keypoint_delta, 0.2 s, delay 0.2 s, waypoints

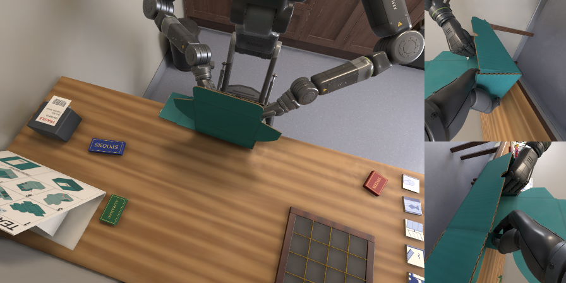R -15 727 431, -35 73 -59, 85 -3 -53, 0, tips 10 40 122, 17 52 124, 7 45 63, -10 43 56, -22 42 51. L 177 747 371, -19 76 -62, 96 1 -28, 8, tips 13 -36 123, 21 -61 123, 4 -57 125, -12 -59 121, -28 -62 109. Base. Camera 1590, 1 91 41, 100 -1 0

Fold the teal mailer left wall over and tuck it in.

R502503499499500502499500502t507530484i506472482r500500500l501499501 L501520499491495497506496492t504486496i500500500m500503498r500502499l500500500 B500500500
